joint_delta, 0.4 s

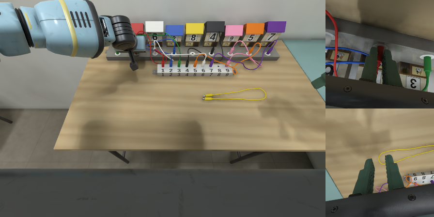R joints 150 78 -101 119 100 -97 37, 431 -392 189, 7 1 -100, -8 100 0, 20. L joints 130 18 -118 75 61 -49 76, 733 122 46, 64 0 -77, 0 100 0, 10. Torso joints 302. Base. Head 0 60. Camera 212 0 445, 50 0 -87, 0 -100 0

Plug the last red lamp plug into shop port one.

L500501500503498499502510 B500500500 E499500
